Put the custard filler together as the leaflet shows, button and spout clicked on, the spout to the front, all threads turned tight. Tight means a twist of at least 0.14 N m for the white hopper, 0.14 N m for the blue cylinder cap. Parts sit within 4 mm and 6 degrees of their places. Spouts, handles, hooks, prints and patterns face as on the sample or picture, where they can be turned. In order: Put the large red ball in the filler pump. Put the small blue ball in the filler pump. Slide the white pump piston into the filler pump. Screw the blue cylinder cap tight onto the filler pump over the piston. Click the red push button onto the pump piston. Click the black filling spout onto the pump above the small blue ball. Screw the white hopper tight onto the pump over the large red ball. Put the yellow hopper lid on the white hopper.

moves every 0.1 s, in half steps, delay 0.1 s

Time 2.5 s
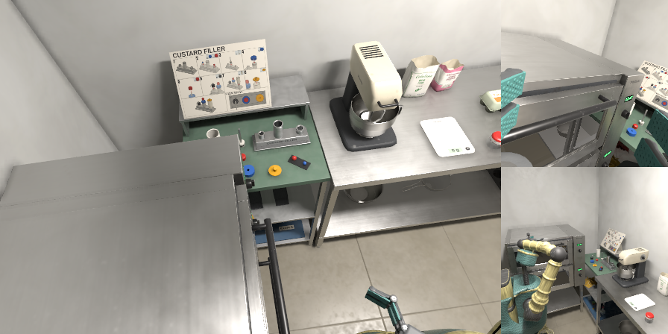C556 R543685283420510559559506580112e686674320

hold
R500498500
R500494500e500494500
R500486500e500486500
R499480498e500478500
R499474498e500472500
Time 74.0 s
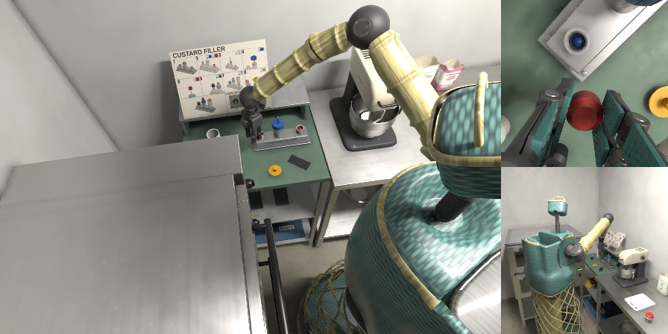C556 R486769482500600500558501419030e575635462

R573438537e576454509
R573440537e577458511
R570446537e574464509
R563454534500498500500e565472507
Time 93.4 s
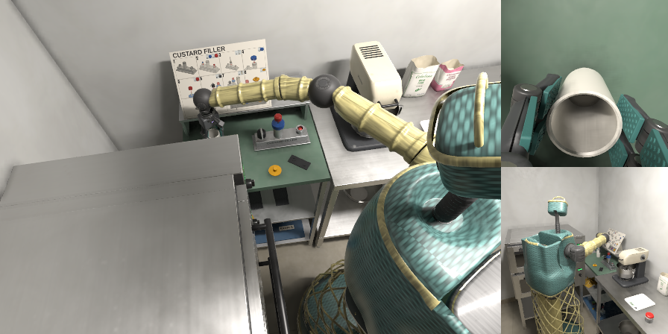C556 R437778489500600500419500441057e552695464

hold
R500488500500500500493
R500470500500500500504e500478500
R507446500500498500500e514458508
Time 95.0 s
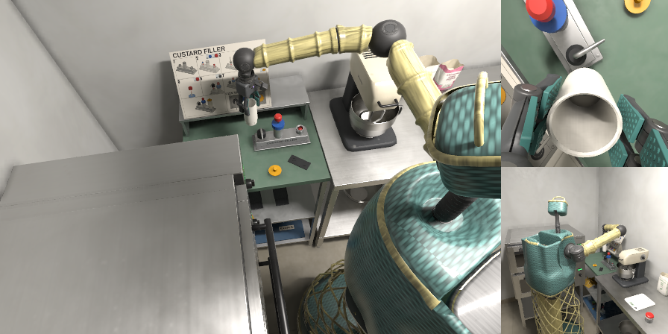C556 R485736495500600500438500422057e601663487

R600450509499484498500
R602460510499484498500
R605470510499484498500
R608492511499484498500
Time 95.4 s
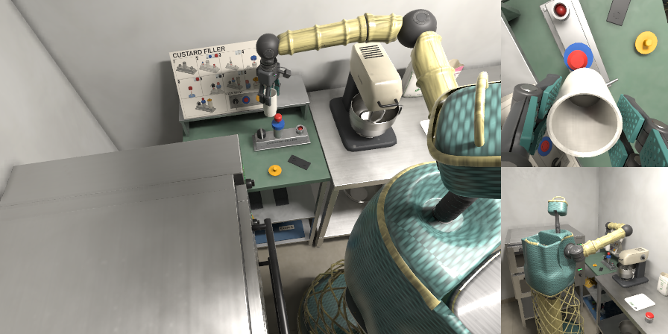C556 R506727497499600500448500415057e624658490

R605520510499486498500
R591552510499488498500
R571578508499492498500
R547594504499494498500
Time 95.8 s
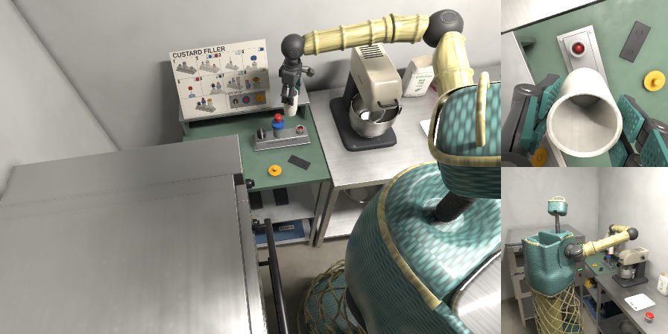C556 R527733499500600500456500410057e645660491

R530598503
R519582500
R513558499
R506532499
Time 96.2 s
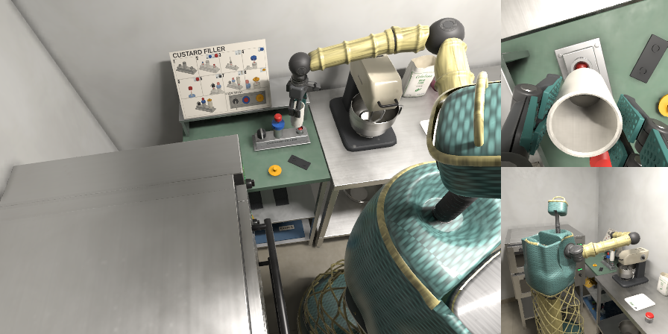C556 R534753500500600499458500409057e651669493

R502512499
hold
hold
hold
R512502500501498502500
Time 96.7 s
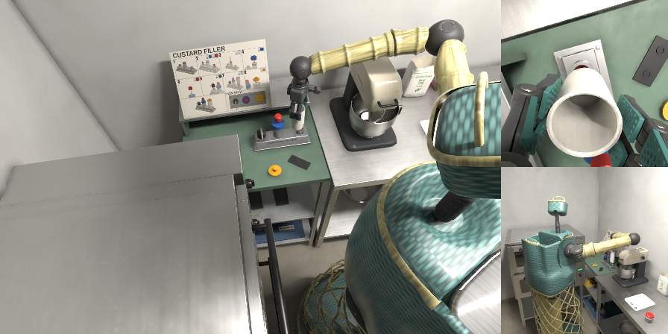C556 R534755500500600500458500409057e651670493

R523506502501496502500
R520514502
R509518499500498500500
R501518497
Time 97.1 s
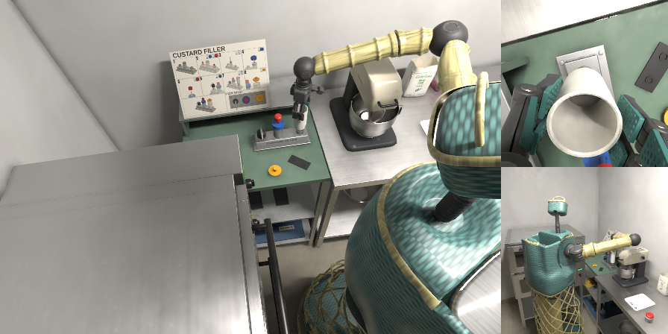C556 R538757501499600500459500409057e655671493

R499514498
R499514498
R500516500
R500518500
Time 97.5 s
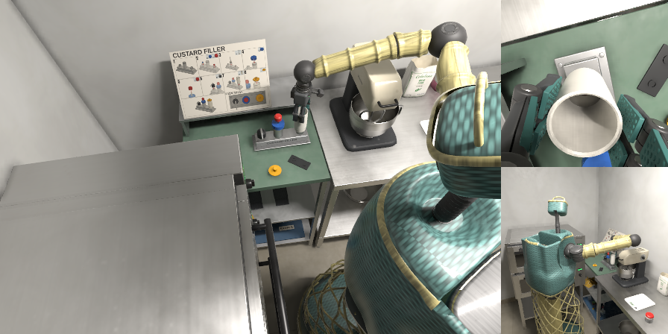C556 R538761500499600500460500408057e655673493

R499516498
R500508500
hold
hold
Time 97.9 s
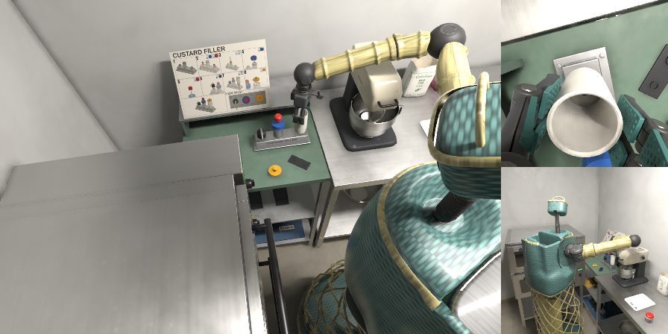C556 R538763500499600500460500408057e654674493

R500508500502522499500
R500506500502548499500
R500506500500572500500
R500506500500590500500e497498499
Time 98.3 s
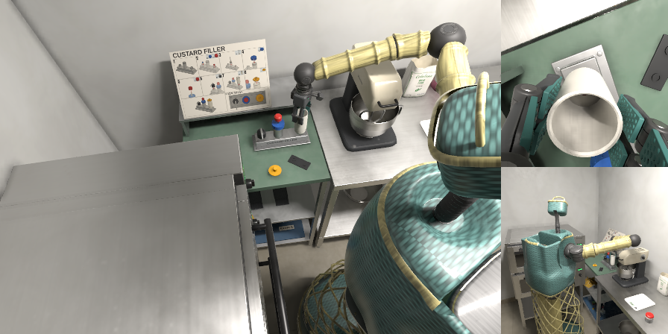C556 R538763500499600500445500416057e654673493

R500506500500600500500
R500506500500604500500
R500506500500602500500
R500506500500602500500e497494499
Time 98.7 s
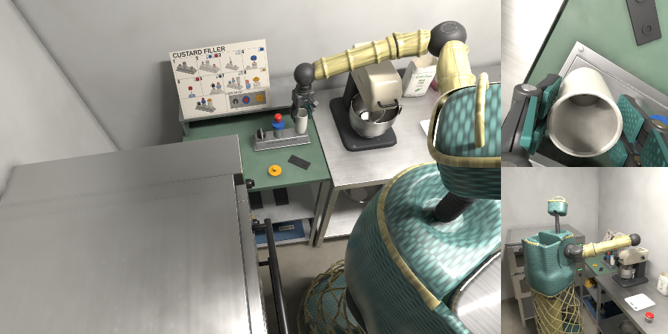C556 R538763500499600501404500473057e654671493

R500504500500602500500
R500504500500602500500
R500504500500602500500
R500504500500604500500e497496499
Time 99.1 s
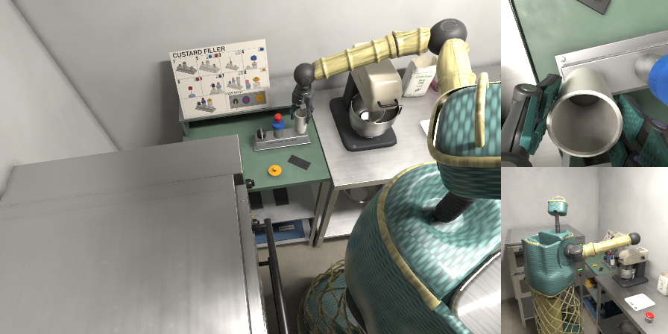C556 R538763500500600501411499546057e653669492

R500504500500604500500
R500504500500602500500
R500504500500602500500
R500504500500602500500
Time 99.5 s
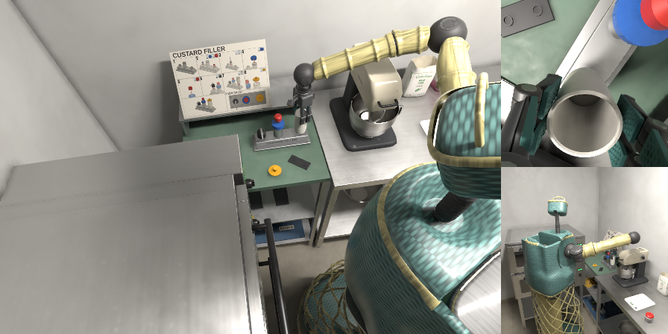C556 R538763500500600501469499595057e652667492

R500504500500602500500
R500504500500602500500e494492499
R500502500500602500500
R500502500498604501500
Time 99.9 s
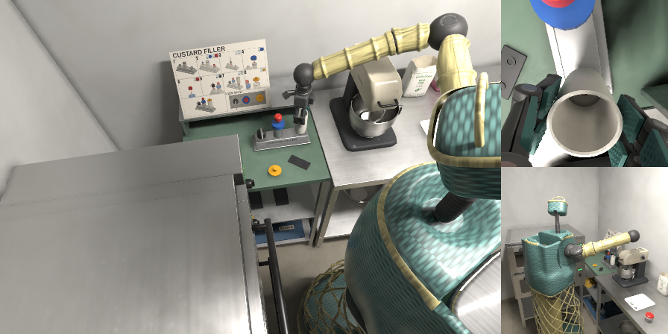C556 R538763500501600500543499590057e651664491

R500502500500602500500
R498502501500602500500
R498502501500602500500e493488497
R498502501501600502500
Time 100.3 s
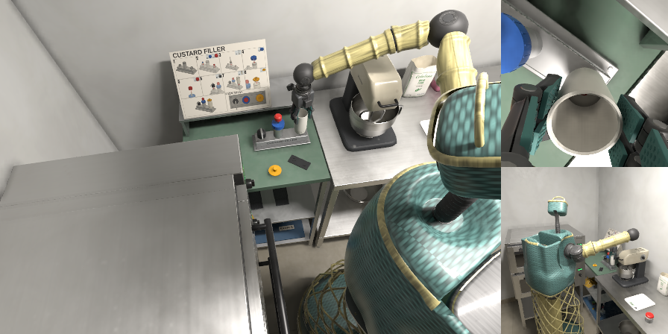C556 R538763500501600500594500535057e649660491

R500502500501600502500
R500502500501602502500
R498502501501602502500
R498502501501602502500
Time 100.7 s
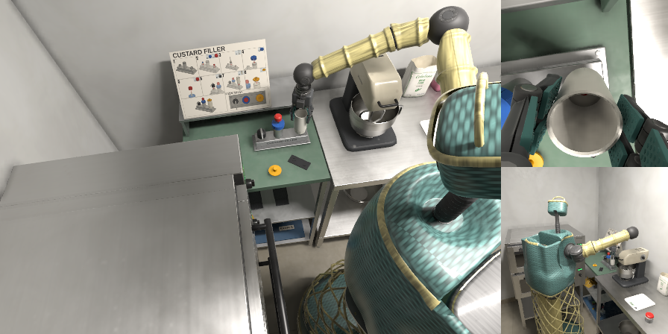C556 R538764500500600500592500460057e647656490

R498500501501602502500e494482494
R498500501501584502500
R500500500501562502500
R500500500501536502500
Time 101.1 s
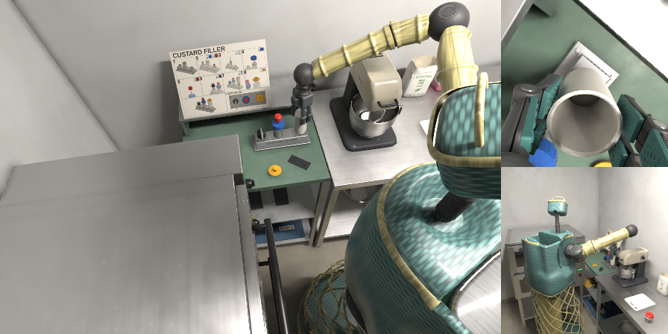C556 R538764500500600499543500409057e645652488

hold
R500500500502502499500
hold
R498500501502500499515
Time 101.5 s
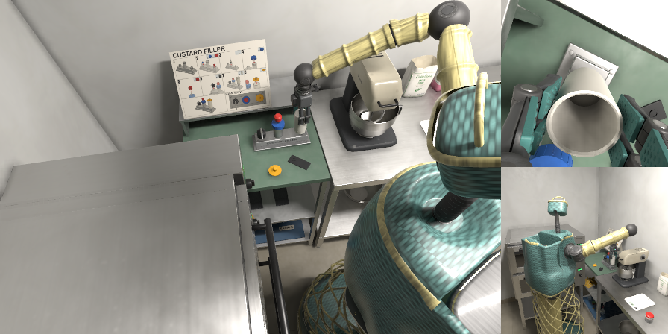C556 R538764500499600499527500404057e645651488

hold
hold
hold
R501500497500498500500
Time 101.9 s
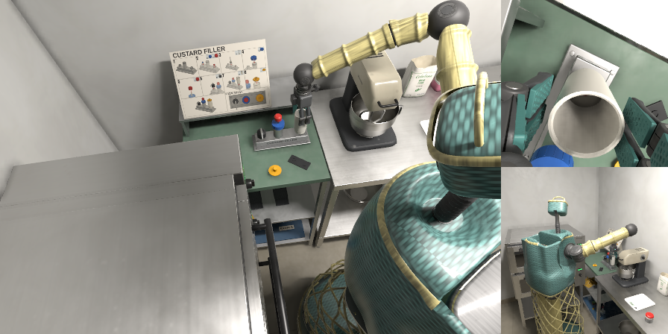C556 R538764501500600500527500404072e644651488

R501500497500482500500
R500500500500460500500
R500500500500434500500
R500500500501410502500
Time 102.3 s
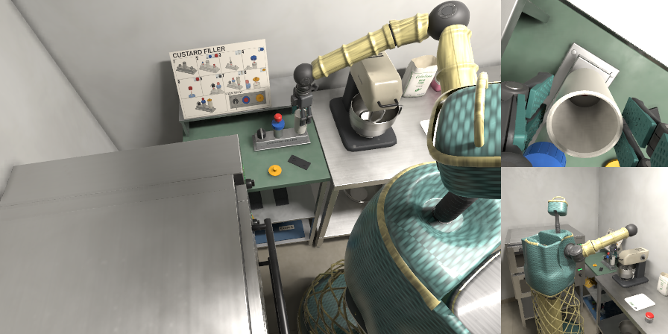C556 R538764500500600500541500409072e645652488

R499498498501398502500e514526508
R499500498500396500500
R499500498500394500500
R500500500502396499500
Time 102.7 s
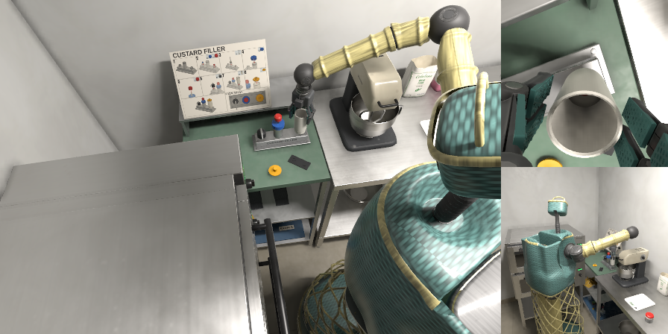C556 R538764500499600500591501460072e648657490

R499500498502396499500
R499500498500394500500e513524506
R500498500500394500500
R502500499500396500500
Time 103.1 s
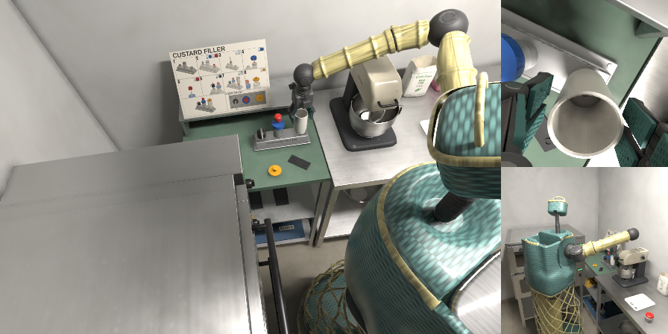C556 R538764500500600500593500537072e649661491

R499500498500398500500
R499500498500398500500
R499498498500400500500
R499500498500400500500
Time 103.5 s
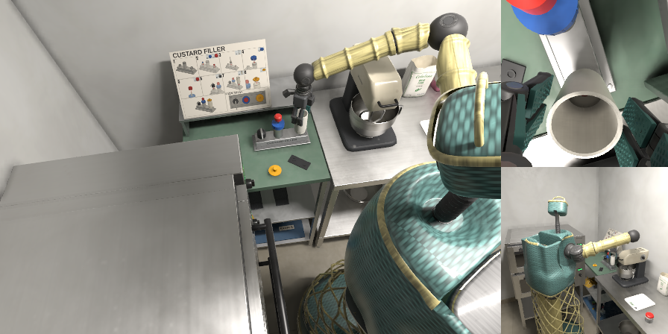C556 R538764500500600500540500592072e651664491

R500500500500400500500e509518504
R500500500500398500500
R499498498500410500500
R499500498500434500500
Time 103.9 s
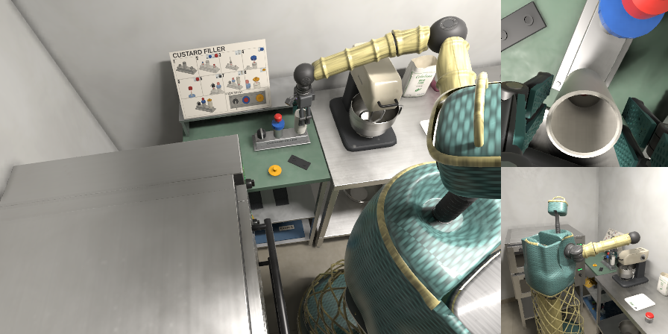C556 R538764500500600500465500594072e652667492

R499500498500460500500
R499500498500484500500
hold
hold
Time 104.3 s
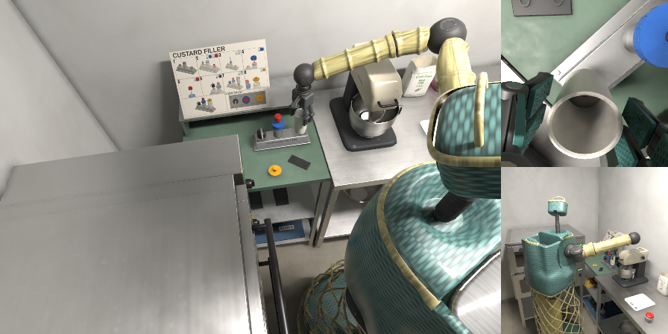C556 R538764500500600500436500577072e652668492

R499498498502500499479
hold
hold
R500500500
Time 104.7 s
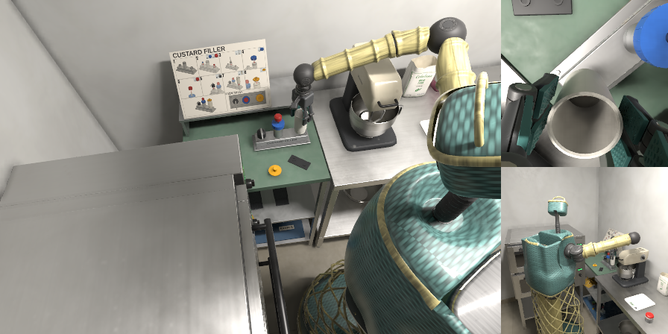C556 R538764500500600500436500577057e652668492

R500500500498506501500
R500500500500526500494
R500500500500548500500
R500500500500574500500e497496499
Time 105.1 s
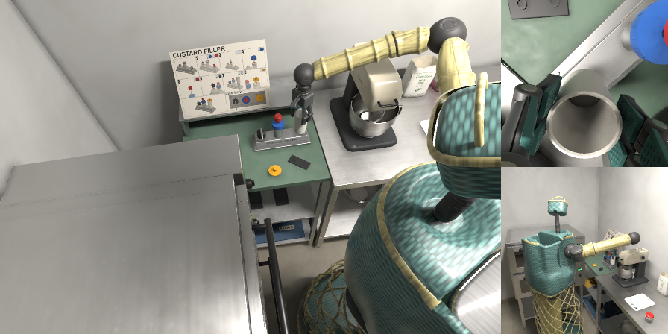C556 R538764500500600500447500585057e652667492

R500502500500592500500
R500502500500598500500
R499502498500602500500
R499502498500602500500
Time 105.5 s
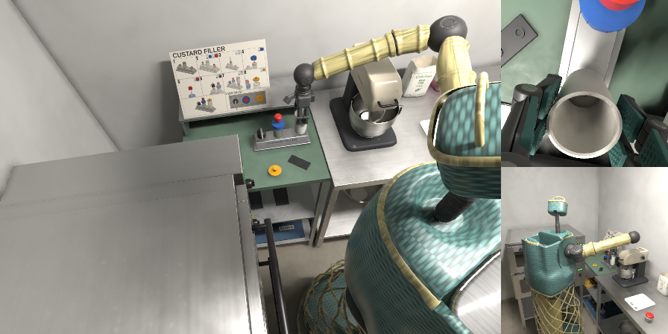C556 R538764500500600500503500600057e651666492

R499500498500602500500e496490498
R499500498500602500500
R501500497500600500500
R501500497500602500500
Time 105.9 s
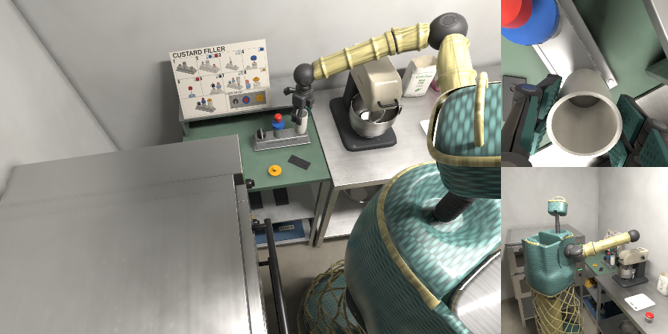C556 R538764500500600500572500570057e650663491

R499500498500602500500
R499500498500602500500e493488497
R499500498500600500500
R499500498500602500500
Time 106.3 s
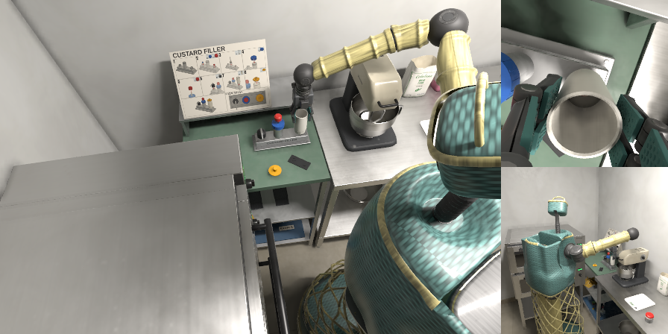C556 R538764500500600500600500500057e648659490

R499500498500602500500
R499500498500602500500
R499500498500602500500
R499500498500594500500e490484495
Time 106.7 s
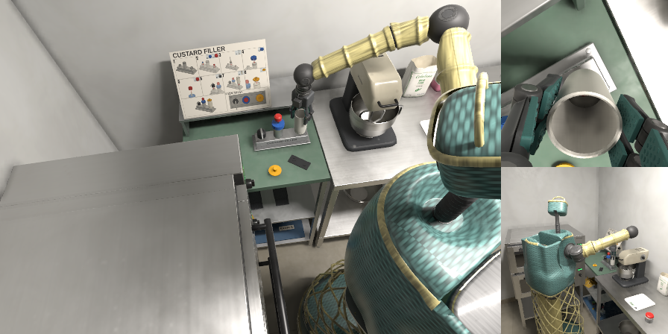C556 R538764500500600500572500430057e646655489

R499500498500574500500
R499500498500548500500
hold
R497500499500504500500
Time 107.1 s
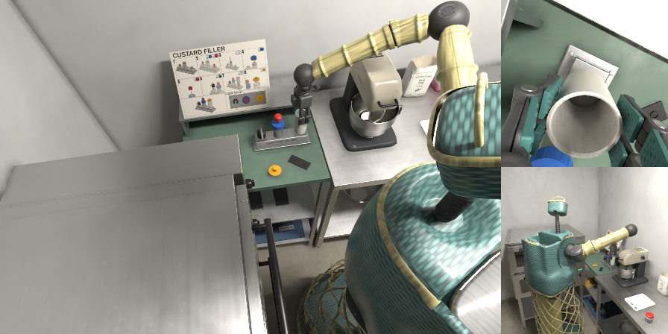C556 R538764500500600500524500403057e645651488

hold
hold
R497500499500500500515
hold
R499500498
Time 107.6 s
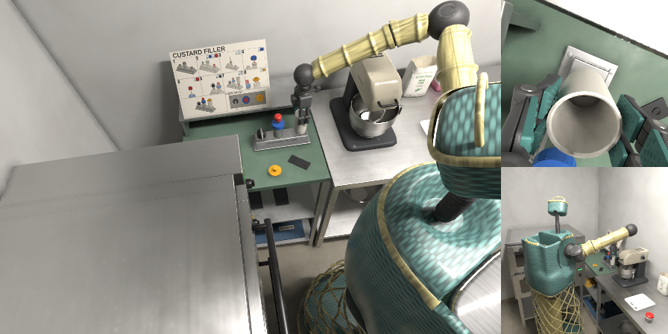C556 R538764500500600500522500402061e644651488

hold
R500498500500490500500
R499500498500468500500
R499500498500444500500
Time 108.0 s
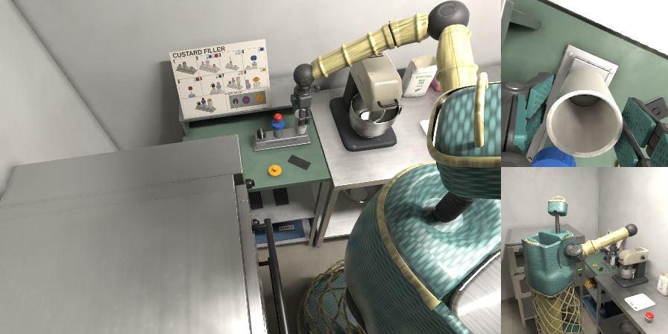C556 R538764500500600500525500403072e644651488

R500500500500420500500
R500498500500404500500
R500500500500400500500
R500500500500398500500e514526508
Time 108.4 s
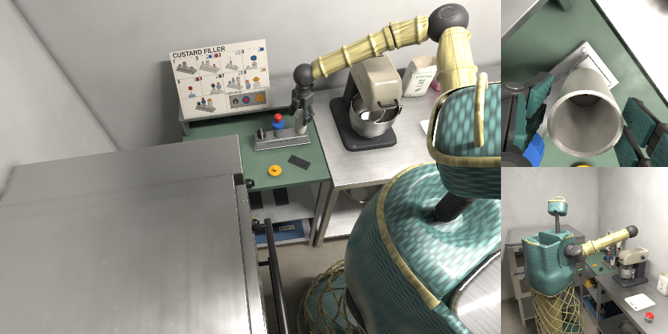C556 R538764500500600500573500431072e646655489

R499500498501398502500
R501500497500400500500
R499500498500398500500
R498498501500398500500
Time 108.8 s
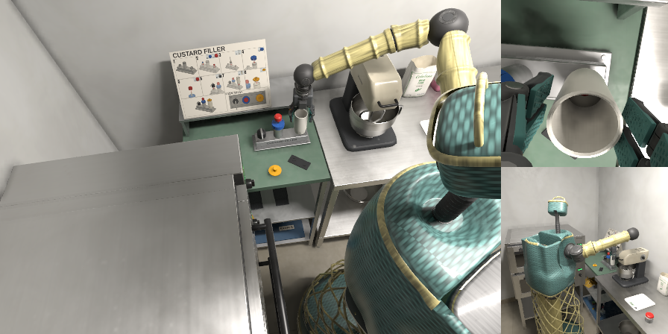C556 R538764500500600500600500501072e649659490

R500500500500398500500
R501500497500398500500
R499500498500398500500e508520505
R499498498500400500500
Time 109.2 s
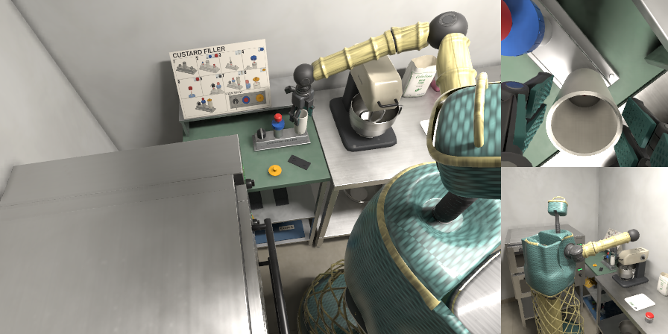C556 R538764500500600500571500571072e650663491

R500500500500400500500
R500500500500398500500
R499500498500398500500
R499500498500400500500
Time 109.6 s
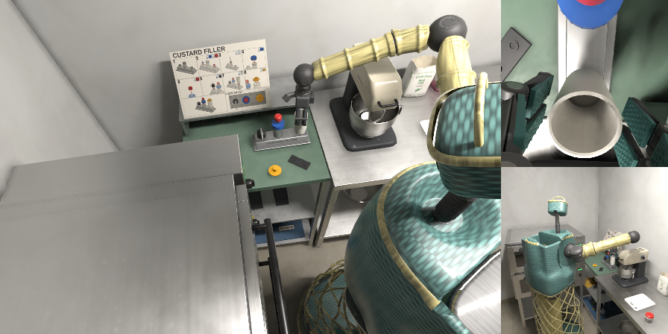C556 R538764500500600500502500600072e651666492

R499500498500414500500
R499500498500434500500e507514503
R500500500500458500500
hold
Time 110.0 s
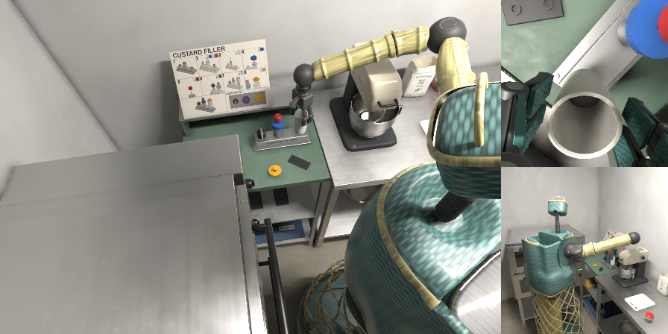C556 R538764500500600500442500581072e652668492

R499498498
hold
hold
hold
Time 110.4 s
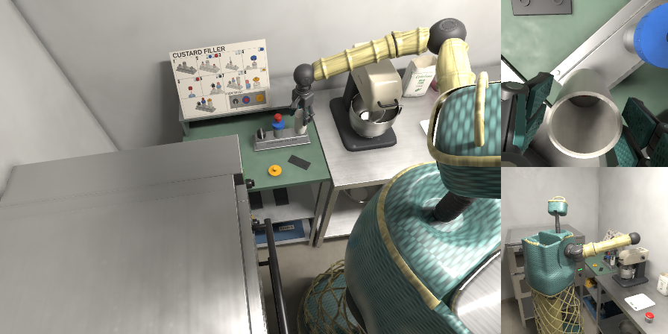C556 R538764500500600500436500577072e652669493

R500500500500500500479
hold
hold
hold
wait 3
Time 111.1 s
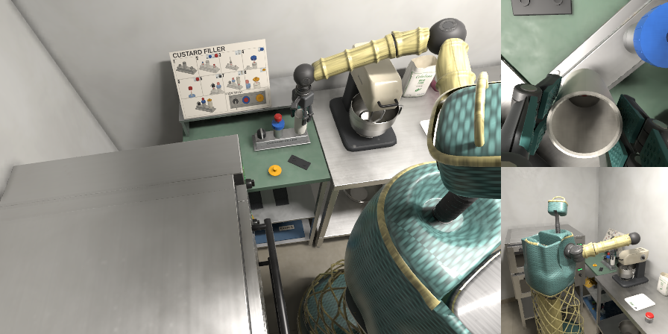C556 R538764500500600500436500577056e652669493

hold
R499500498500504500500
R499500498500524500500
R499500498500548500500
R499500498500574500500
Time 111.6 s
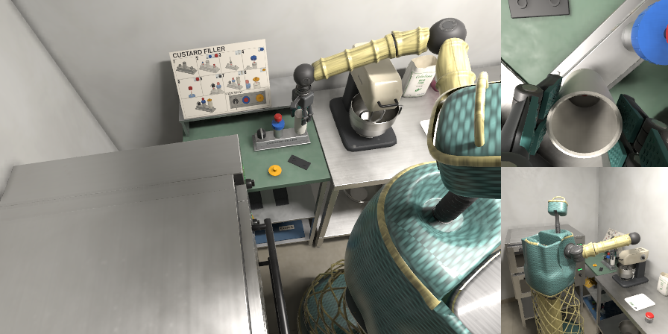C556 R538764500500600500442500582056e652669492

R499500498500592500500
R499500498500600500500
R499500498500602500500e496492498
R499500498500602500500
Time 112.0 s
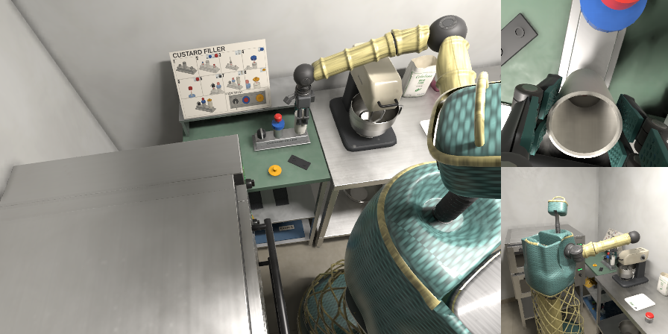C556 R538764500500600500503500600056e651666492

R499500498500600500500
R499500498500602500500
R499500498500602500500e496488498
R499500498500600500500
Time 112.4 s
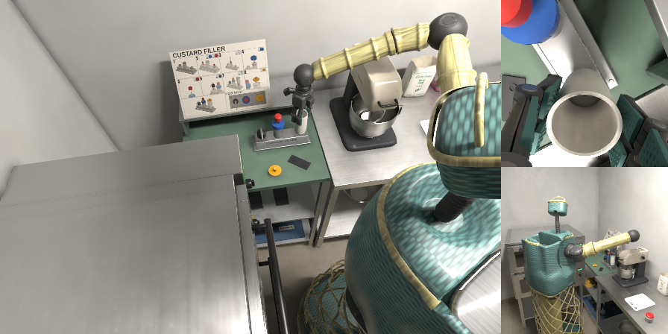C556 R538764500500600500572500570056e650663491

R499500498500600500500
R499500498500602500500
R499500498500602500500
R499500498500602500500e493488497
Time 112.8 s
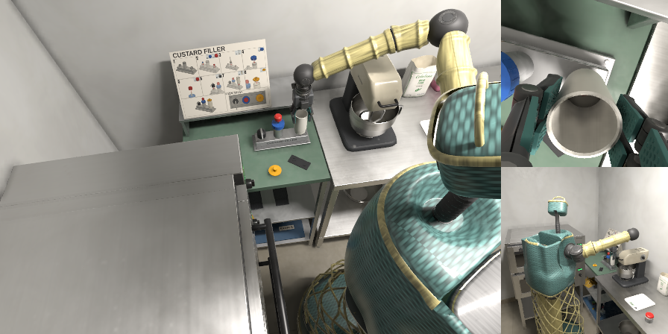C556 R538764500500600500600500501056e648659490

R499500498500602500500
R499500498500602500500
R499500498500604500500
R499500498500594500500
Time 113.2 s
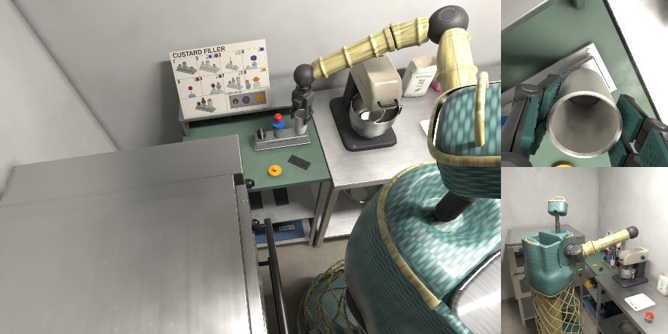C556 R538765500500600500572500431056e647655489

R499500498500574500500
R499500498500548500500
R500500500500528500500
hold
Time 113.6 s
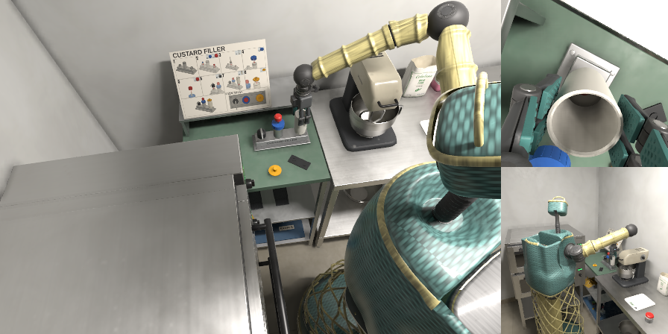C556 R538765500500600500527500404058e644652488

hold
R499500498500502500515
hold
hold
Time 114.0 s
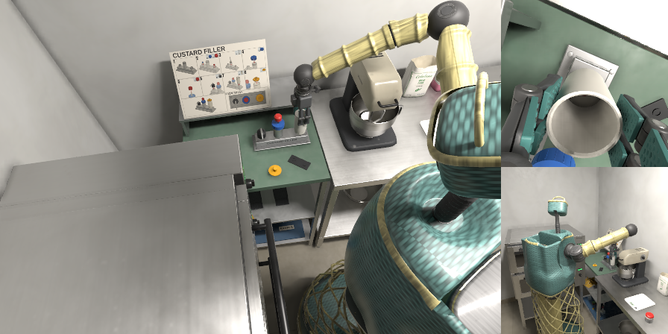C556 R538765500500600500523500403056e644651488

hold
hold
hold
R500482500e506498499
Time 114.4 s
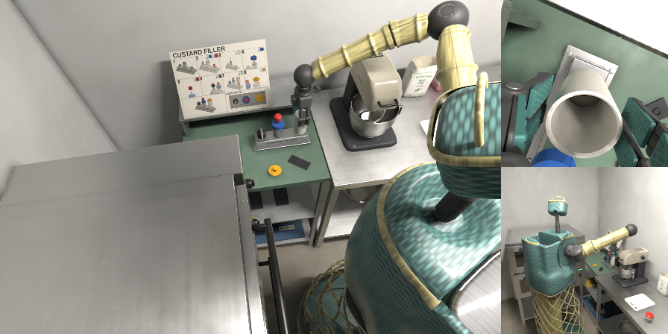C556 R538765500500600500522500403072e644651488

R499462498e511490495
R499438498e517476489
R497426495500496500500e518470487
R486434481504472502500e510476489
